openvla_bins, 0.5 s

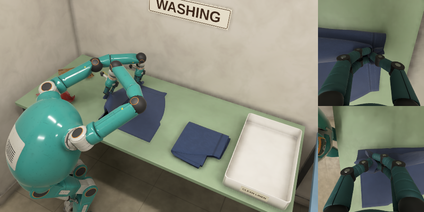R -320 -80 1747, -34 60 73, 45 -57 68, 0, tips 0 -3 145, 12 11 147, -12 14 147. L -148 -180 2052, -12 59 80, 47 -68 57, 0, tips 0 5 142, 12 -8 145, -12 -7 145. Base. Camera 1297, 3 -75 -66

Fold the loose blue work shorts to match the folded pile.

128 128 128 128 128 128 0 128 128 128 128 128 128 128 128 128 128 128 128 128 128 128 0 128 128 128 128 128 128 128 128 128 161 66 128
